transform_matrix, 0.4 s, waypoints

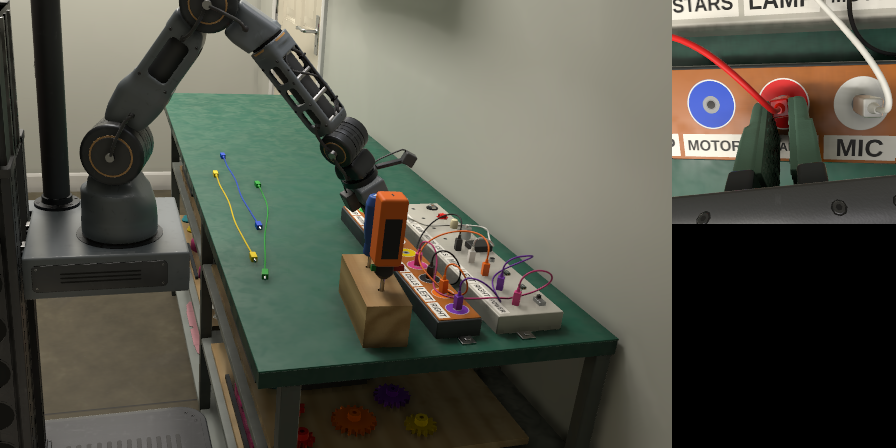R 552 -82 58, 49 8 -87, 14 -99 -1, 11. Base. Camera 41 -1372 576, 29 89 -36, 96 -28 8
matrix: 0.859 0.141 0.491 0.552 0.118 -0.990 0.078 -0.082 0.497 -0.009 -0.867 0.058; gripper: 0.011
base: 0.000 0.000 0.000

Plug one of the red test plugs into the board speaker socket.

matrix: 0.860 0.141 0.490 0.552 0.118 -0.990 0.079 -0.082 0.496 -0.011 -0.868 0.060; gripper: 0.028
